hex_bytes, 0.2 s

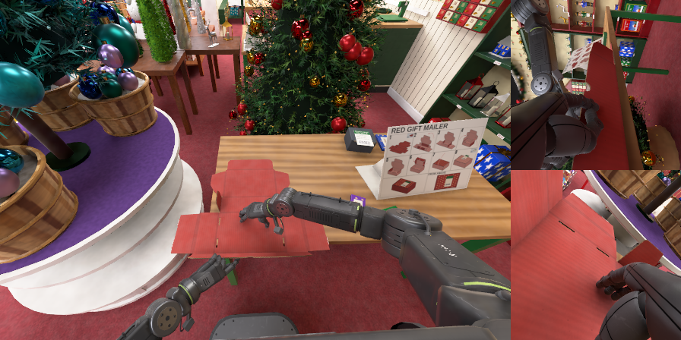R -4 675 328, -2 100 2, -97 -2 26, 81, tips 13 -9 102, 18 89 104, 1 93 105, -10 90 102, -24 87 86. L -111 647 185, 6 66 75, -91 34 -24, 0, tips 27 -65 80, 29 -93 101, 4 -34 54, -9 -32 49, -19 -32 46. Base. Head -3 49. Camera 688, 0 75 66, 100 0 0

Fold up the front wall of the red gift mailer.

8008008008008008001AB80080080080080080080A7F47FC80080080080080080072F8048E67D37F2815FFF8008008007EB7FD7F9800800800800800800800800800800800800800800
